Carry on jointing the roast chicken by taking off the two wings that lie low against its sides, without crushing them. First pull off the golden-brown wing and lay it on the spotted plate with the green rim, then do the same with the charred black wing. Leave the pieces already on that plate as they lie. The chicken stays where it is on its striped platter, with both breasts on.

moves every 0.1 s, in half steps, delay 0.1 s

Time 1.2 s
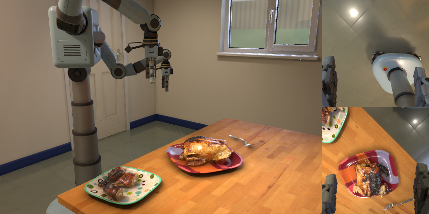C514 R486552554499600500493500600104e424453528 L505596730499600500507500400104e430563724

hold
R502498499
R508492491500498497500
R520484477498494491500
R533472461497488487500
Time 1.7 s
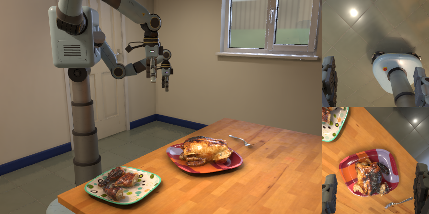C514 R489550552502600500491501600104e422454527 L505597730499600500507500400104e430563724

R542462444495484484500
R550452427492482481500
R554444411490480477500
R552438395487478477500
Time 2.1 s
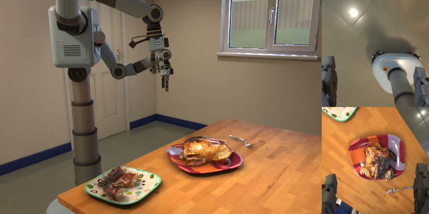C514 R499541537516599496478507597104e415461522 L505597730499600500507500400104e430563724

R546436381486478476500
R539440372484478477500
R527448366482478481500
R517460364480478485500
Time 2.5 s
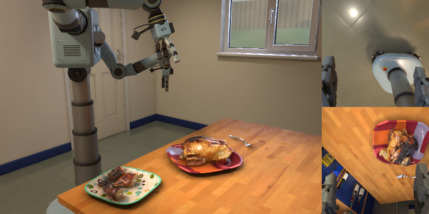C514 R507528511532594491464521591104e409475516 L505596730499600500507500400104e430563724

R509478370482476487500e504600492
R504500382483476491500e518610501
R506522401485474497500e536604510
R509540424488470502500
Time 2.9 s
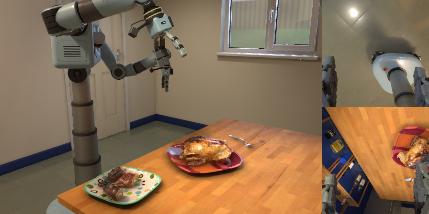C514 R507527486540591488449532580104e411496516 L505596729500600500507500400104e430564724

R515556455492466506500
R523566484497462510500
R536568513499456511500
R545564541502450512500
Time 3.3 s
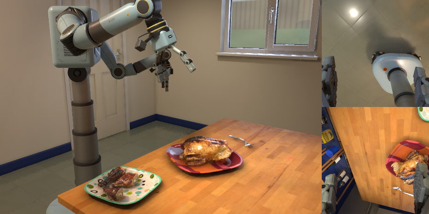C514 R512540481537593499427530561104e427510523 L505596730500600500507500400104e430563724

R549554565504446512500
R553542583506444511500
R553528593505444509500
R552514597505446506500
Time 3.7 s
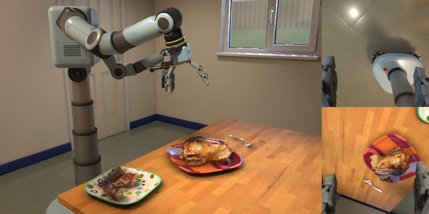C514 R523549497526595516406521528104e446512535 L505596730500600500507500400104e430563724

R545504595504448505500
R537496588505452503500
R527490576505460503500
R521488562504468502500
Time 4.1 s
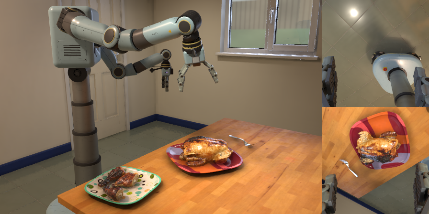C514 R532549515516595528402518495104e458507545 L505597730499600500507500400104e430563724

R515490544501476502500
R508492527501486502500
R503494513500494500500
hold
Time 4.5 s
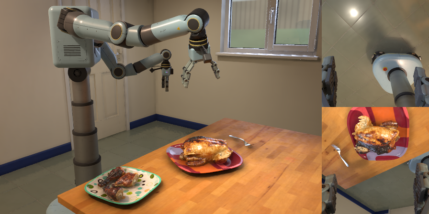C514 R534548522512595530403517483104e462505548 L505597730499600500507500400104e430563724

hold
hold
hold
R500502500 L498502501
R500510500e503506500 L498508501e500510500
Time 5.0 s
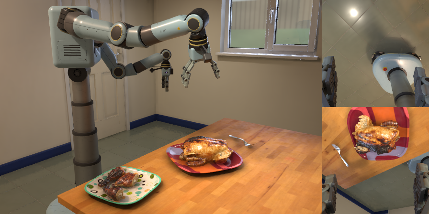C514 R534548522512595530403517483104e461505548 L505597730499600500507500400104e430563724

R498520501e502518499 L499518498e500522500
R498530501e502532499 L499528498e502532499
R499536498e502538499 L500538500e500538500
R499544498e500544497 L498546501e498542501
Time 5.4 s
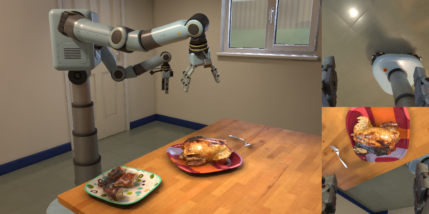C514 R534554522511595530403517483104e462511548 L505603730499600500507500400104e429569724

R498548501e499548498 L498550501e497544500
R498544501e500546500 L500544500e500542500
R500540500e502542499 L500540500e500542500
R500540500e502542499 L499538498e500542500
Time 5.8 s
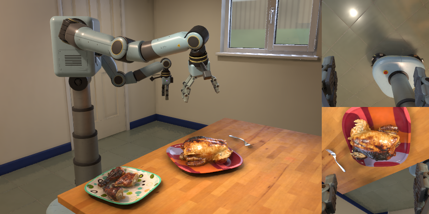C514 R534564522512595530403517483104e461521548 L505612730499600500507500400104e429578724

R498538501e500544497 L497538500e500542500
R497538500e500544497 L498538501e500542500
R497538500e500544497 L498538501e501542502
R498538501e502542499 L500538500e503542500
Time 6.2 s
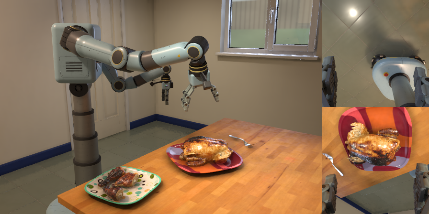C514 R534572522511595530403517483104e461531547 L504621730499600500507500400104e429587724

R500538500e502542499 L500538500e503542500
R500538500e502544499 L500538500e503542500
R498538501e500544497 L500538500e503542500
R498538501501500502500e500544497 L500538500e503542500
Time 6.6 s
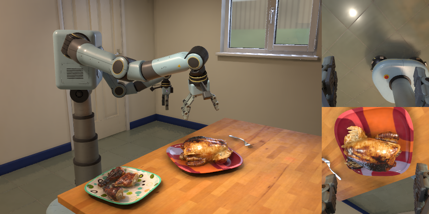C514 R534581522512595530403517483104e461540547 L505629730499600500507500400104e429595724

R498542501e500546497 L498542501e503544500
R500540500e500548497 L497542500e503546500
R500540500e499552496 L500542500e503546500
R500542500e499554496 L500542500500500500500e503546500
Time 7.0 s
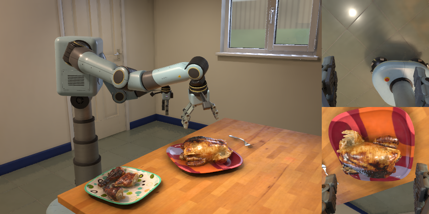C514 R534589522511595530403517483104e462550546 L504638730499600500507500400104e429605724

R498544501e499554496 L500544500e503546500
R497544500e499554496 L500548500e500546500
R497542500e499552496 L497548500e500546500
R500542500e499550496 L494552499500500503500e498546501
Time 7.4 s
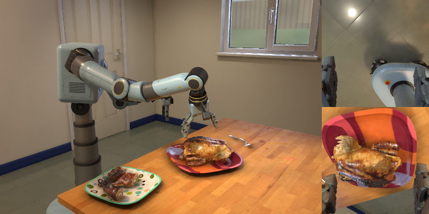C514 R534599522511595530403517483104e461562545 L504648730499600500507500400104e430615724

R500540500e499550496 L494554499e500546500
R500540500e499550496 L494554499500500503500e500548500
R500540500e498552494 L493556501500500503500e500548500
R500538500e498552494 L493554501500500503500e500548500
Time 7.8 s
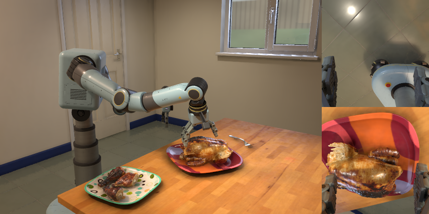C514 R534608522511595530403517483104e461572544 L503660729497600500507500400104e429625724

R498532501e499548493 L494548499500500503500e503548500
R497522500e499540493 L497534500500500503500e504540499
R499512498e499524496 L497520500e503522500
R500502500500500497500
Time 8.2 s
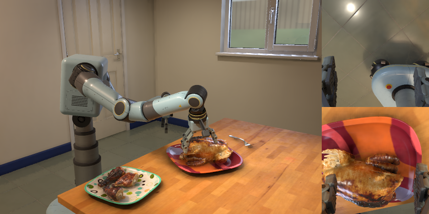C514 R534613522511595530403517483104e461580543 L503668729495600500507500400104e430633724

hold
hold
hold
hold
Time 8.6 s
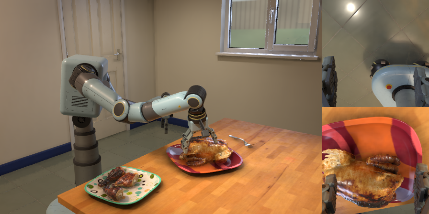C514 R534613522512595530403518483104e461581543 L502668729495600500507500400104e430633724

R498510504501500504483
R498520507502500512500
R499534511504500518500
R497544515506498521500
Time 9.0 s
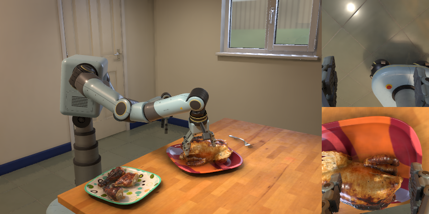C514 R534617523505595532402511483087e464579545 L502668729495600500507500400104e429633724

R495550522507498518500
R493550523505500516500
R493546521504500512500
R493538521505500509500
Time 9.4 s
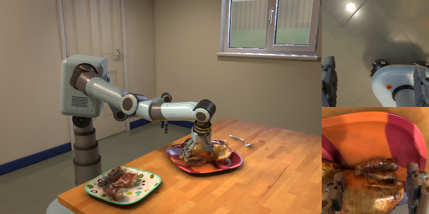C514 R533628528494593537401500483087e470575550 L502668729495600500507500400104e429633724

R496530514504500505500
R496522511504500505500
R498514507
R499508506
